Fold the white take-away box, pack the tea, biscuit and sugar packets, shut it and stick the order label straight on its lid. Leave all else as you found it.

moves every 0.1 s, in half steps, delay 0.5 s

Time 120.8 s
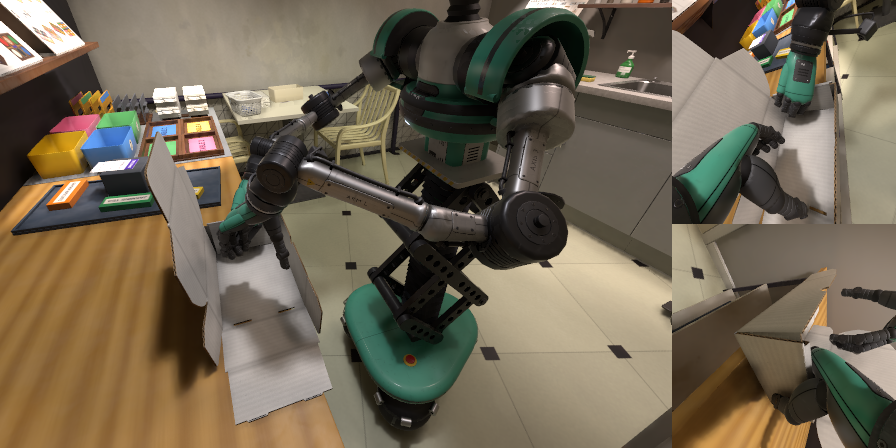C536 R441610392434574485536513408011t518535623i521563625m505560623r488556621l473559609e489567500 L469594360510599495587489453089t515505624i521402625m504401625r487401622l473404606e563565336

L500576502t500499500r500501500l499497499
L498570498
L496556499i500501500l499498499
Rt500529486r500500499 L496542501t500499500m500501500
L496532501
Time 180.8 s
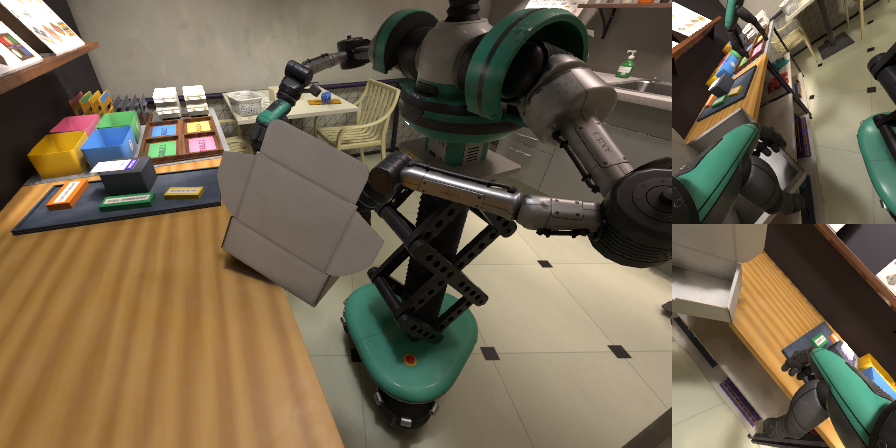C536 R457586470498600498423497436072t515503625i521590626m504591625r488591622l472592608e514533562 L510607391501600499570499429072t515497625i521410626m504410626r487409622l472408608e594553326

hold
hold
hold
hold
hold
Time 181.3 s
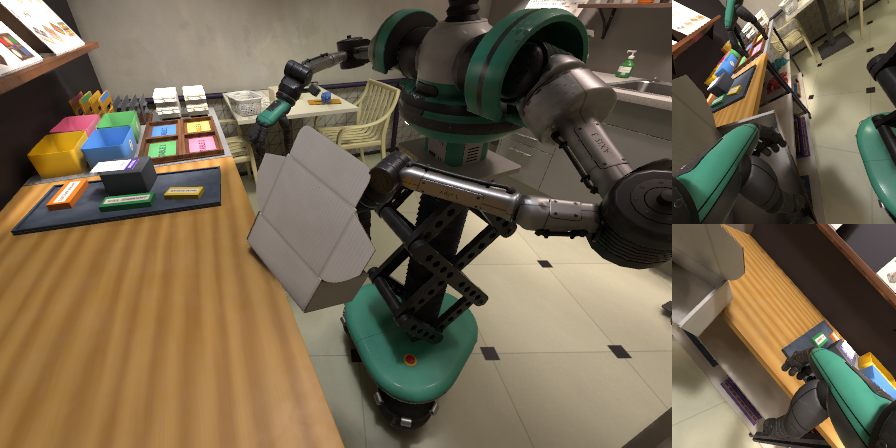C536 R456586470498600498423498436073t515503625i521591626m504591625r488591622l473589609e514533562 L510607391502600500570499429073t515497625i521410626m504410626r487409622l472408608e594554326

hold
hold
hold
hold
hold
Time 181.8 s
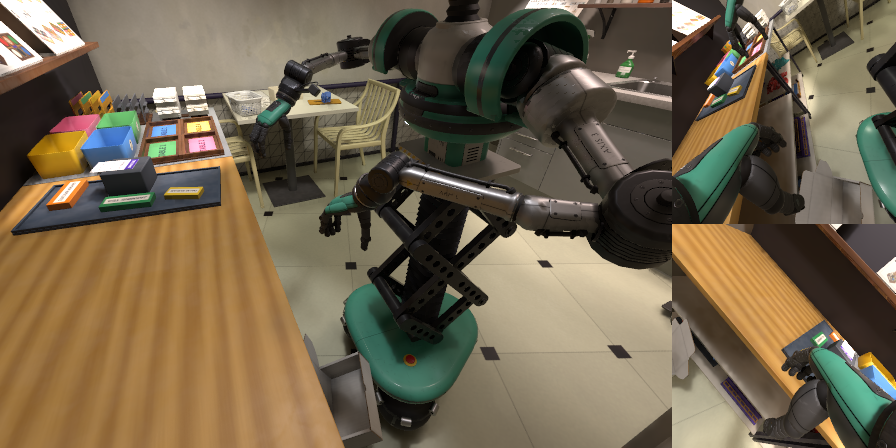C536 R456586470498600498423498436073t515503625i521591626m504591625r488591622l473589609e514533562 L510607391502600500570499428073t515497625i521410626m504410626r487409622l472408608e594554326

hold
hold
hold
hold
hold
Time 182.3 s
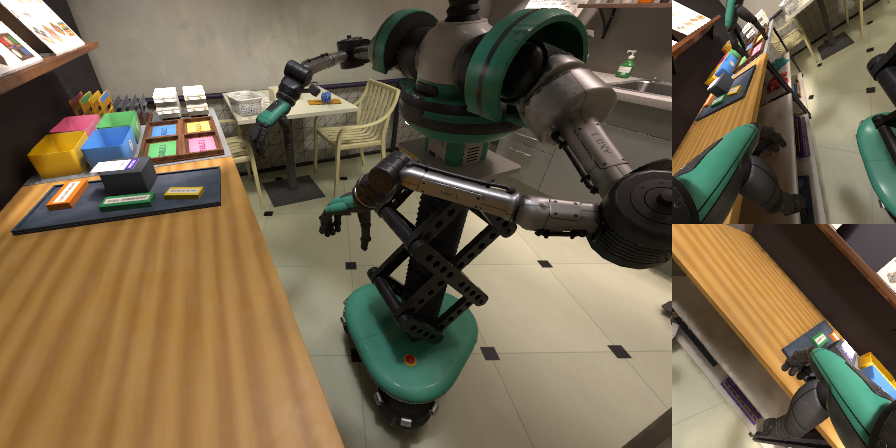C536 R456586470498600498423498436073t515503625i521591626m504591625r488591622l473589609e514533562 L510607391502600500570499428073t515497625i521410626m504410626r487409622l472408608e594554326

hold
hold
hold
hold
hold
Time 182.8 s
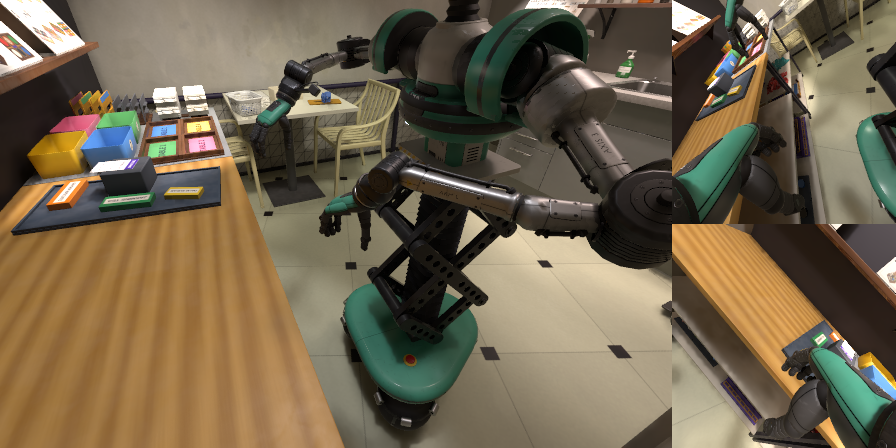C536 R456586470498600498423498436073t515503625i521591626m504591625r488591622l473589609e514533562 L510607391502600500570499428073t515497625i521410626m504410626r487409622l472408608e594554326

hold
hold
hold
hold
hold
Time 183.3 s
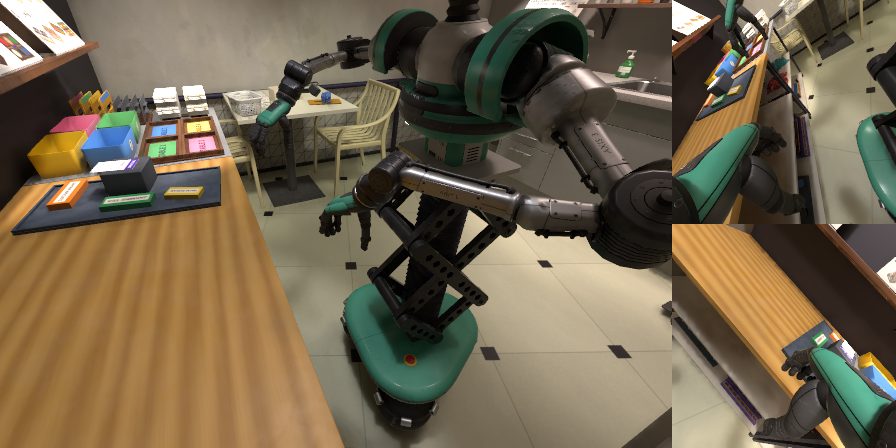C536 R456586470498600498423498436073t515503625i521591626m504591625r488591622l473589609e514533562 L510607391502600500570499428073t515497625i521410626m504410626r487409622l472408608e594554326

Le508512507
Le514536519
Le518552529
Le518560537
L500500500500500500500e518564545
